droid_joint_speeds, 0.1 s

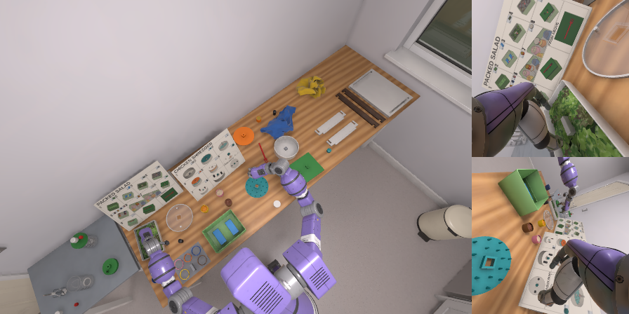R joints 53 45 -4 91 76 -79 -82, 570 -327 187, 58 -10 -81, 17 98 0, 32, tips 16 14 124, 15 79 126, 6 44 74, -10 40 66. L joints 70 35 -35 59 24 -56 -9, 674 413 75, 10 49 -87, -98 20 0, 38, tips 15 -10 124, 15 -84 125, 6 -43 75, -10 -40 66. Torso joints 480. Base. Camera 202 -55 1471, 36 -17 -92, -61 -79 -9

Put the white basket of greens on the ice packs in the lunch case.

[0.00, 0.00, 0.00, 0.00, 0.00, 0.00, 0.00, 0.67, 0.000, 0.000, 0.000, 0.000, 0.000, 0.000, 0.000, 0.000, 0.000, 0.000, 0.000, 0.000, -0.09, -0.03, 0.00, -0.15, -0.02, 0.21, -0.01, 0.60, 0.000, 0.000, 0.000, 0.000, 0.000, 0.000, 0.000, 0.000, 0.000, 0.000, 0.000, 0.000, 0.000, 0.000, 0.000, 0.00]
